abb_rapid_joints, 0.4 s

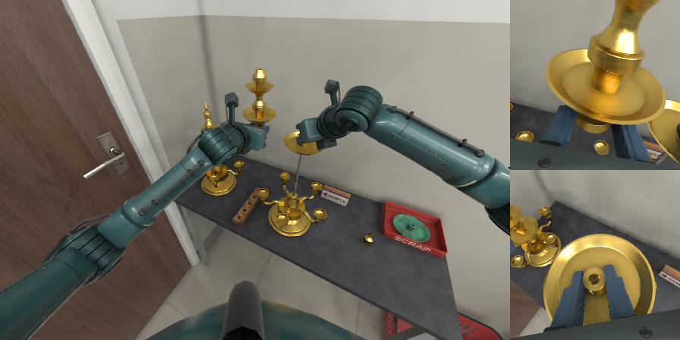R joints 69 45 -60 110 49 -77 45, 574 -165 375, 69 16 -71, 23 -97 0, 22. L joints 51 14 -50 98 11 -54 -143, 617 -37 390, 85 -45 -27, -47 -89 0, 36. Torso joints 446. Base. Camera 115 -4 662, 76 -3 -65, -4 -100 0
T_ROB_R: MoveAbsJ [69.3,44.6,-59.9,110.2,48.7,-77.3,45.1], vmax, fine, tool0;
T_ROB_R: g_MoveTo 21.9;
T_ROB_L: MoveAbsJ [51.0,13.5,-50.5,98.4,10.8,-54.4,-142.9], vmax, fine, tool0;
T_ROB_L: g_MoveTo 36.4;
Set_torso [446.0];
Set_base [0.0,0.0,0.0];

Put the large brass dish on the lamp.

T_ROB_R: MoveAbsJ [67.1,44.7,-60.6,110.9,46.3,-75.8,46.2], vmax, fine, tool0;
T_ROB_R: g_MoveTo 1.3;
T_ROB_L: MoveAbsJ [50.9,13.6,-50.3,98.9,10.5,-54.4,-142.8], vmax, fine, tool0;
T_ROB_L: g_MoveTo 26.3;
Set_base [0.0,-0.1,0.0];
